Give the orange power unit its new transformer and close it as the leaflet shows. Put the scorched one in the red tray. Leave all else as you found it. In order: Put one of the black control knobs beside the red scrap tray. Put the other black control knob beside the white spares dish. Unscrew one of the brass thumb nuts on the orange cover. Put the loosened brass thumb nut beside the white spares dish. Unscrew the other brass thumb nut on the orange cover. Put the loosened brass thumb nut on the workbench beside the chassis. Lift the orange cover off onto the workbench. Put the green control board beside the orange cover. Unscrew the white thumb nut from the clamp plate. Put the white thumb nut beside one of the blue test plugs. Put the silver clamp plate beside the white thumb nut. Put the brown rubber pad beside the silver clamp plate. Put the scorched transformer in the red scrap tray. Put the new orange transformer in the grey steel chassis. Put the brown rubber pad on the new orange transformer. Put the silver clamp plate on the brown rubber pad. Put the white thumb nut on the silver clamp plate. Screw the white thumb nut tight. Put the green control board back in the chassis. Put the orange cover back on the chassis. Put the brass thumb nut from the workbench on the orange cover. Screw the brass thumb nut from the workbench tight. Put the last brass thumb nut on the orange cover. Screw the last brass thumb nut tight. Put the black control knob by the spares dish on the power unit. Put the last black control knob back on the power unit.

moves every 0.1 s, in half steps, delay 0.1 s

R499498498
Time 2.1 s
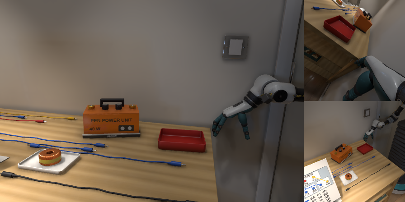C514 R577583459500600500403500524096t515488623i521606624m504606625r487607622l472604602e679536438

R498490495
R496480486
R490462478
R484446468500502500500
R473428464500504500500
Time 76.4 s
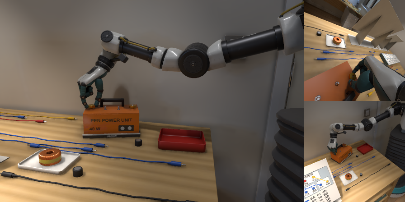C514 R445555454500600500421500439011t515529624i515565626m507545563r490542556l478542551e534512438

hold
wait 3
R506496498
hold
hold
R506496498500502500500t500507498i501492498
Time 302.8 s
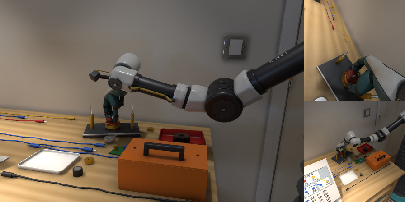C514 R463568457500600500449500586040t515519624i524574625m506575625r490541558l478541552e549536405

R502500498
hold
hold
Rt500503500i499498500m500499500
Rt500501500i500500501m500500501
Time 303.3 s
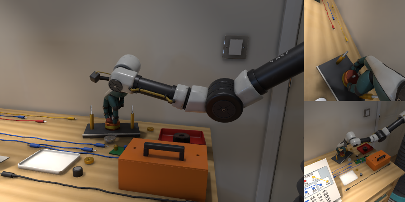C514 R463569457499600500449500586040t515519624i524574625m506574624r490541558l478541552e549536405

Rt500498500i500502500m500502500
Rt500496500i500504500m500505500
Ri500504499
Ri500503500
Rm500504501
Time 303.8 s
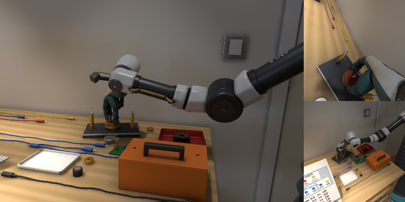C514 R463569457499600500449500586048t515515624i524578625m506578624r490541558l478541552e549536405

Rt500499500i500501500m500501501r500500502l500498502
Ri500501500l501498503
Rl501498503
Rr500500502l501499502
Rm500501500l500500502
Rr500500502l500500502
Rr500500502
Rl500500502
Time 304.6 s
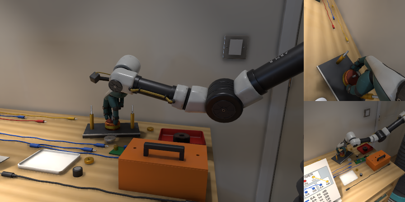C514 R463569457500600500449500586051t515514624i524580625m506580625r490541562l479539557e549537405

R502492498t500503500i500497500m500496500r500499504l500500503
R502482498t500506500m500497500r500499503l500500502
R501468496502496500500t500503500m500497500
R503454490502476500500t500508499i499496500m500497499
R505450479500452500500t500499500i500499500m500499500
R508460454500428500500
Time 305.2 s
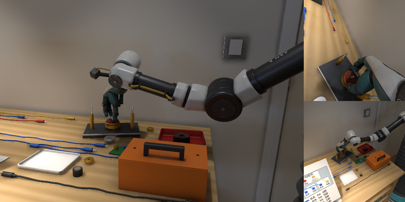C514 R463565456500600500445500583042t515519624i524576625m506576625r491540566l478539559e550536406

R510476430500410500500
R510488414500400500500i500501500
R510496412498396500500
R509508418498400500500
R508520430498408500500
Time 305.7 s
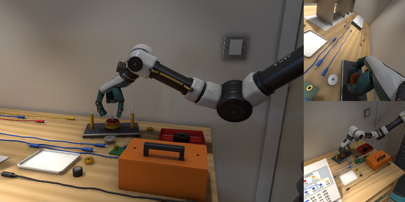C514 R465559441500600501403500526044t515517624i524576625m506576625r491540566l478539559e561539415

R506526455498430500500
R503524479498454500500
R501512494498476500500
hold
R504498497
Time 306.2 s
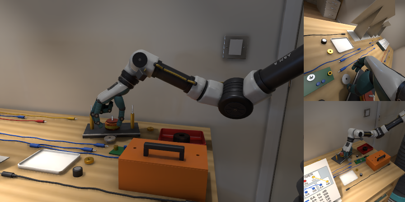C514 R465565431500600500404500474045t515517624i524577625m506576625r491540566l478539559e562538417

hold
hold
R502496498
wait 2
R502516498
R502534498
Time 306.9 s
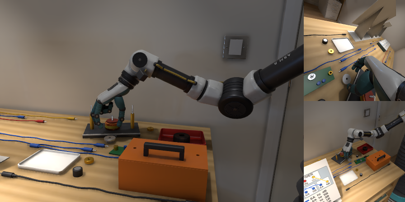C514 R465565431500600500404500473045t515517624i524577625m506576625r491540566l478539559e562538418

R504546497
R502538498502502500500
R502530498
R502522498
hold
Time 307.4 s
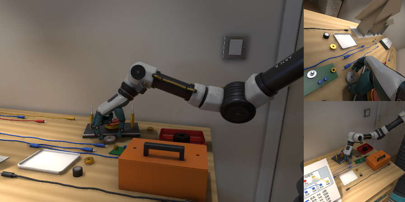C514 R465575431500600500404500474045t515517624i524577625m506576625r491540566l478539559e563540415

R504502497
hold
R502496498
hold
Rt500511500i500489500m500489500
Rt500504500i500498500m500499500
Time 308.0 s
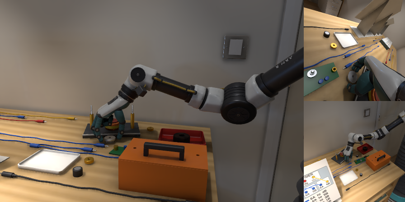C514 R465576431500600500403500474044t515517624i524576625m506576625r491540566l478539559e563541415

Rt500504500i500497500m500497500
Ri500499500m500498500
Rt500506499i500495500m500495499r500500499l500501499
Rt500509498i499495499m500495499r500500497l501500497
Rl501501497
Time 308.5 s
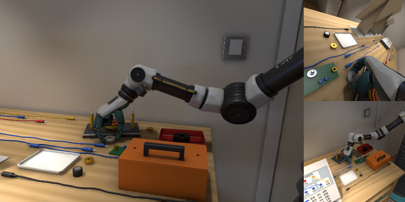C514 R465576431500600500403500474033t515522625i524570626m506571625r491540565l478539559e563541415

Rt501509498r500500497
Rm500495499r500500497l500500498
Rt501508499l500500498
Ri500495500r499500497l500500498
R502494498
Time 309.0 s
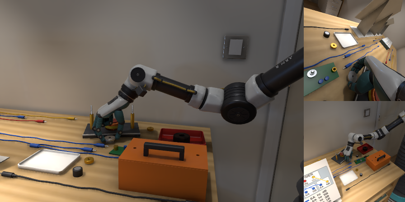C514 R465576431500600500403500474032t515523624i523570625m506570626r491540560l479540555e563541415

R502486498i500496499r500501498l500501498
R502474500
R501456510500502500500
R499442524500504500500r499501499l500501499
R497434553500510500500
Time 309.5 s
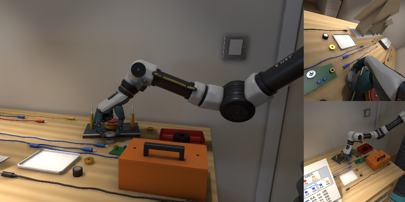C514 R465571433500600500403500475032t515523625i524570625m506570626r490541558l478541552e563540416

R495438579500512500500
R495454596500514500500r500501499
R495468594500512502500
R496482573500510502500
R498490545
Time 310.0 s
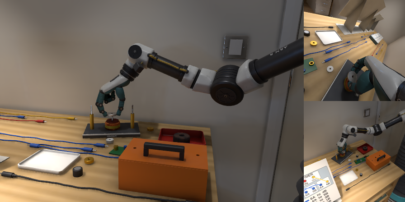C514 R464561452500600500401500484032t515523625i524570625m506570626r490542557l478542552e557529422

R501494520
R503494506502502500500
hold
hold
hold
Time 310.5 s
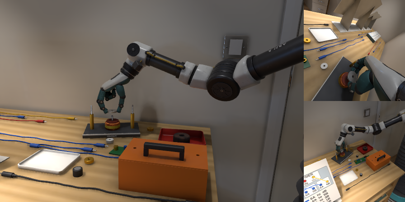C514 R463560457500600500401500486032t515523625i524570625m506570626r490542557l478542552e555525423

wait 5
R502508498
R504518497
R504522497
R502516498
R502508498
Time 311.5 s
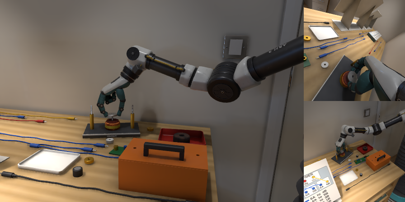C514 R463564457500600500401500486032t515523625i524570625m506570626r490542557l478542552e555526422

hold
hold
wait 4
R504506497
R504516497
R503516495
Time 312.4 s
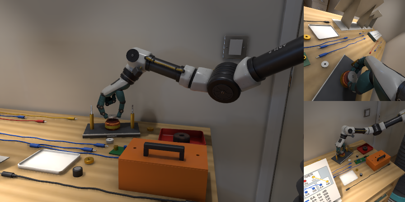C514 R463565457500600500401500486032t515523625i524570625m506570626r490542557l478542552e555527422

hold
hold
Rt501506499i499498500m500497499
Rt500502500i500499500m500499500
R502500498t500499500i500501500m500501500
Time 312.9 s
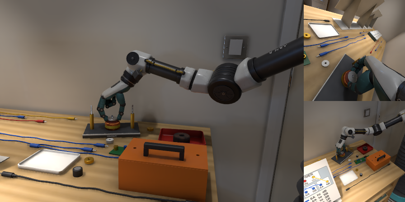C514 R463567457500600500401500486032t516523625i524570625m506570625r490542557l478542552e555527421

Rt500497500i500503500m500503501
Rt500496500i500505500m500506501
Rm500506501
Rm500506501
Rm500506501
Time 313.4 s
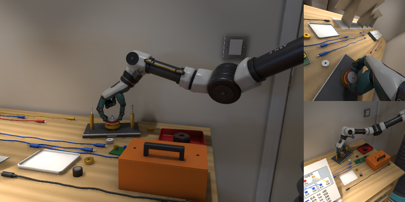C514 R463568457500600500401500486040t515518625i524574625m506571624r490542557l478542552e555527421

Rm500501500r500499502l500500502
hold
hold
Rr500499503l500500502
Rr500498503l501497503
Ri500501500r500498503l501498503
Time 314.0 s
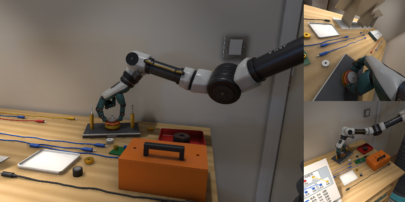C514 R463568457500600500401500486043t515517625i524575625m506576625r490541559l478541554e555527421

Rt500501499r500499503
Rl500500502
R504486497r500500502
R504472497l500500502
R504460497r500501501
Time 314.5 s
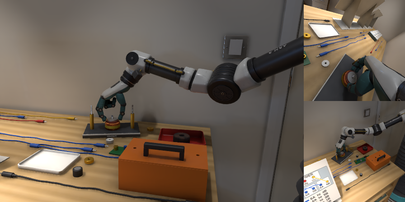C514 R463567457500600500401500486042t516518624i524576625m506576625r490539564l478539558e555527421

R502454498r500501501
R504462497r500501501
hold
Rr500500501
R502496498
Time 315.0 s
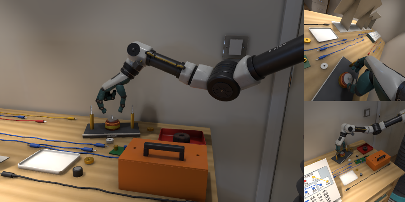C514 R463560457500600500401500486042t516518624i524576625m506576625r490540566l478539559e555526423

hold
R501494496t499504500i500495500m501495500
R504494483500498500500
R505496465500496500500i500495500m500495500
R508496430500494500500t500500501i499500500m499500500
R510498400500492500500t501505499i499498499m500498499r500500499l501500500
